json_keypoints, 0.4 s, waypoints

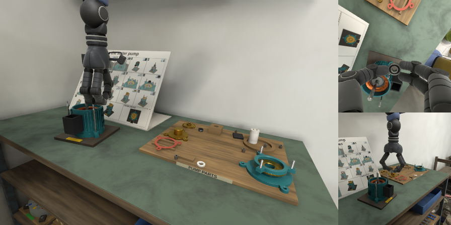R 631 -159 152, 0 0 -100, -98 -17 0, 21, tips 0 -24 158, 15 19 160, -15 20 160. Base. Camera 141 -498 303, 93 20 -30, 22 -97 4
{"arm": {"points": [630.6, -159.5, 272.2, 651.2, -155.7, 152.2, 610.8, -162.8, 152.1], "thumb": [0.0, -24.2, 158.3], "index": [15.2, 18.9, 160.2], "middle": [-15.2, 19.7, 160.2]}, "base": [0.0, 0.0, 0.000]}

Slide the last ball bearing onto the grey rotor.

{"arm": {"points": [666.0, -63.5, 307.4, 678.5, -61.2, 187.4, 652.8, -65.4, 187.5], "thumb": [0.0, -17.8, 155.1], "index": [15.2, 12.4, 157.2], "middle": [-15.2, 13.0, 157.2]}}
